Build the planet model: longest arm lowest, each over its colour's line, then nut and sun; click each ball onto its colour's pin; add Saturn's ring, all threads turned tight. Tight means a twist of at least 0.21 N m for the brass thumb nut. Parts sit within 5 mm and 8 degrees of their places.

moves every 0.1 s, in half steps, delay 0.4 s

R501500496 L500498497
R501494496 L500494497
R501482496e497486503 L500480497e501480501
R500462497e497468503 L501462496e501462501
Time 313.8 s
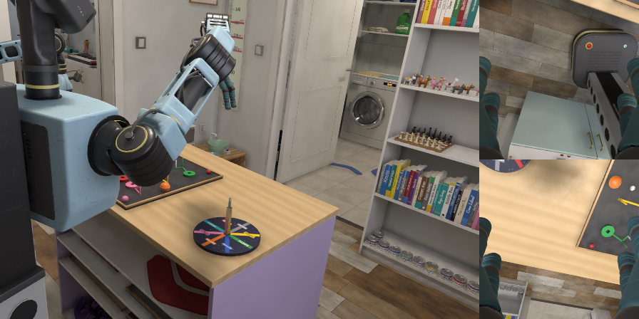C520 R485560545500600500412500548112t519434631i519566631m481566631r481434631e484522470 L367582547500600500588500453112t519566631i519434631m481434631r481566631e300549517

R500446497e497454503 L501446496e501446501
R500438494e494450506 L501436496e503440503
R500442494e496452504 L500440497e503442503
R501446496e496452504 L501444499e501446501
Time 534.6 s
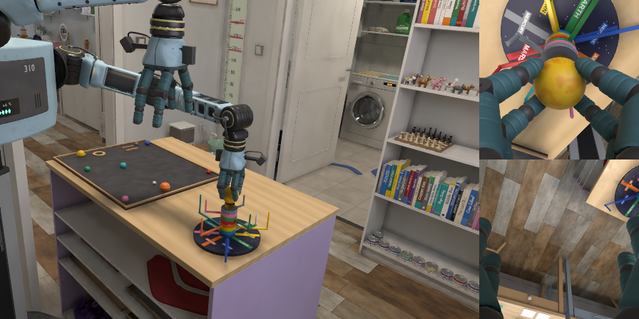C520 R467541428500600500532500595112t519434631i519566631m481566631r481434631e393504417 L503614498501600500475500403023t520520629i519480630m481482629r481520630e444557547

hold
Lt499476489i500539476r500461476
R494500500
hold
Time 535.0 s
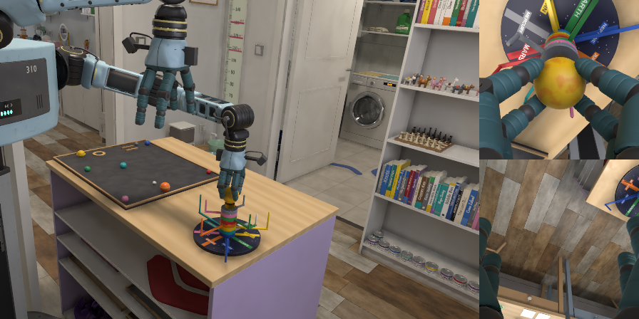C520 R467541428500600500532500595112t519434631i519566631m481566631r481434631e393503417 L503614498500600500475500403023t520520629i519480630m481482629r481520630e444557547

hold
Lt499488496i500522491m500521491r500478491
Lt500499500i500499500m500499500r500499500
Lt500502500i500498500m500498500r500502500
Lt500503500i500496500m500496500r500504500
Lt500508500i500491500m500491500r500508500
Lt499510501i500490500m500488501r500510500
L497498500t499509502m500491501r500507501
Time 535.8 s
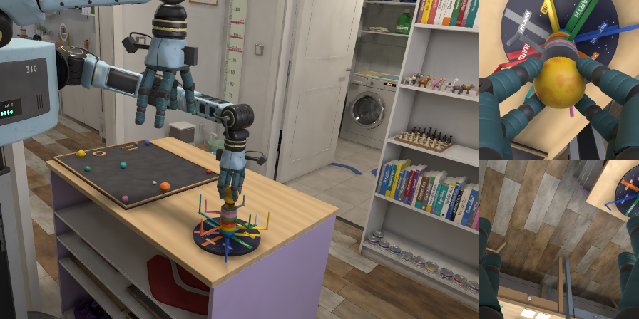C520 R467541428500600500532500595112t519434631i519566631m481566631r481434631e393503417 L503614498500600500475500403028t520522629i519478630m481479630r481522630e444556547

Lt499504502i500496501
L497476503t499491501i500504501m500504501r500496501
L494438509500496500500t500489500i500510500r500495500
L486418534501478499500t500495500i500505500m500505500r500495500
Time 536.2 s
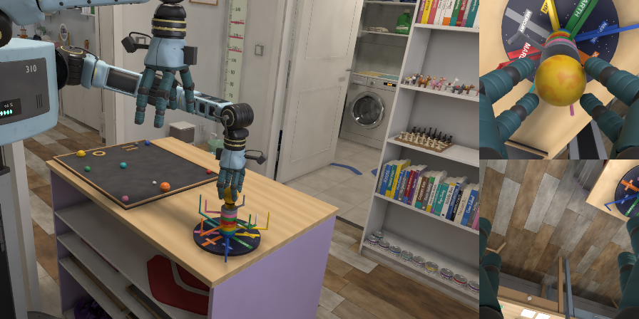C520 R467541428500600500532500595112t519434631i519566631m481566631r481434631e393503417 L503613498500600500475500403046t519532630i519469630m481470631r481531630e444556547

L473428580504448499500t500496500i500505500m500505500r500495500
L460452618506424497500t500498500i500504500m500505500r500495500
L455468638507412496500t500495499i500506499m500506499r500494499
L452480643507408496500t500486495i500521493m500521493r500480493
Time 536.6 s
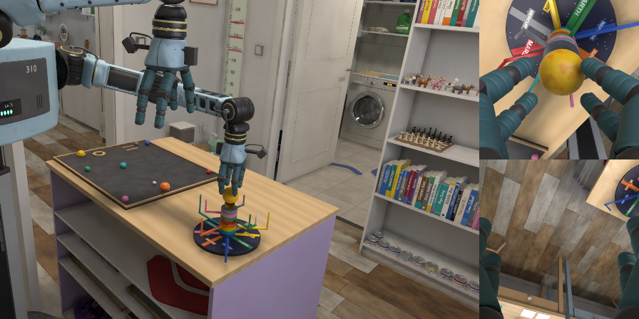C520 R467541428500600500532500595112t519434631i519566631m481566631r481434631e393503417 L503605500501600500479500402033t519524631i519474631m481473631r481528631e445553551

L448488642507406496500t500501500i500501500m500501500r500499500
L445494642507406496500t500504501
L444498641507404493500r500508503
L441504641506404491500
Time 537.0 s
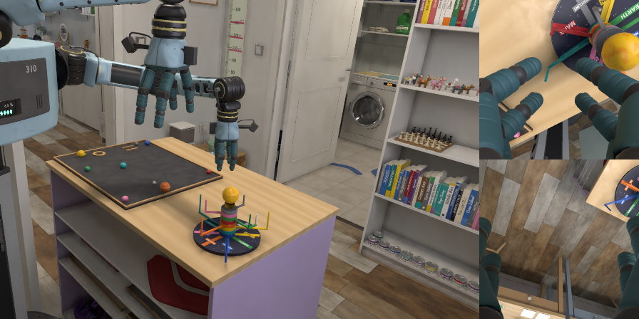C520 R467541428500600500532500595112t519434631i519566631m481566631r481434631e393503417 L496598522503600504529503404020t519518630i519482630m481481630r481519630e439552573

L438510638507404490500
L436514636506406489500
L435518635507406487500
L434522634505406486500
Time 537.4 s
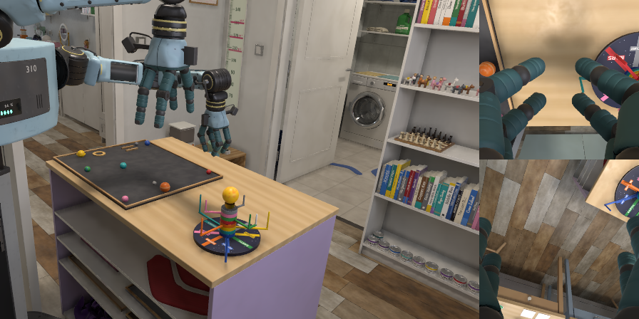C520 R467541428500600500532500595112t519434631i519566631m481566631r481434631e393504417 L487598548504600509578503437026t519522631i519479631m481479631r481521631e426551593

L431526631505406486500
L429528629504408484500
L428530628504408482500
L425532625504410482500
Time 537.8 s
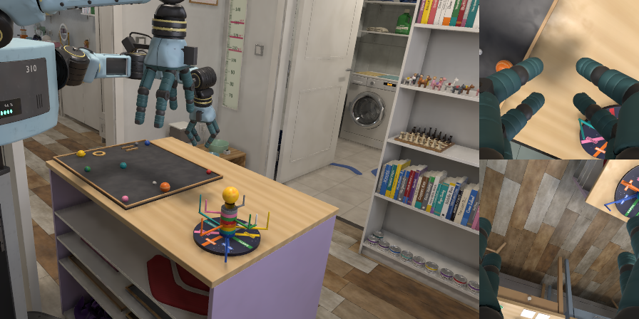C520 R467541428500600500532500595112t519434631i519566631m481566631r481434631e393504417 L474602576505599515600495499027t519522631i519479631m481478631r481522631e408544607

L424534624503410480500e418460509
L424536621504410479500e422470505
L422536620503410477500
L419538620503410477500
